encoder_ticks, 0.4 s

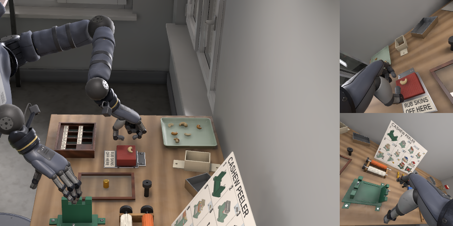R joints 63 70 -27 107 73 -96 25, 503 -403 215, 0 0 -100, 100 0 0, 96, tips 15 -12 123, 21 106 124, 4 106 125, -13 107 122, -28 104 102. L joints 109 23 -110 105 68 -85 110, 555 79 71, 0 0 -100, -90 -43 0, 16, tips 17 -23 106, 18 -65 106, 6 -44 73, -10 -40 65, -21 -39 59. Torso joints 554. Base. Camera 988 -1451 1121, -17 85 -51, 97 23 6
2767,2847,1744,3269,2882,955,2335,96,15,-12,123,21,106,124,4,106,125,-13,107,122,-28,104,102,3284,2304,797,3239,2819,1083,3298,16,17,-23,106,18,-65,106,6,-44,73,-10,-40,65,-21,-39,59,554,0,0,2048

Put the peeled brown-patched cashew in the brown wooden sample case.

2767,2847,1744,3269,2882,955,2334,96,15,-12,123,21,106,124,4,106,125,-13,107,122,-28,104,102,3283,2318,795,3244,2810,1100,3273,15,17,-26,106,17,-68,107,6,-43,74,-10,-39,66,-21,-39,60,554,0,0,2048
